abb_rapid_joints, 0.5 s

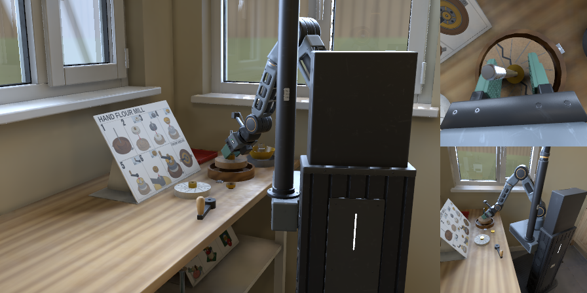R joints -48 27 130 0 -25 0, 384 354 868, 50 55 -67, 73 -68 0, 42. Torso joints 463. Base. Camera -1286 192 1274, 97 12 -22, 12 -99 0
MoveAbsJ [-47.5,27.1,129.8,0.0,-24.7,0.3], vmax, fine, tool0;
g_MoveTo 41.9;
Set_torso [463.1];
Set_base [0.0,0.0,0.0];

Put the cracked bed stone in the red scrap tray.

MoveAbsJ [-47.4,27.4,129.9,-0.1,-25.2,0.4], vmax, fine, tool0;
g_MoveTo 13.9;
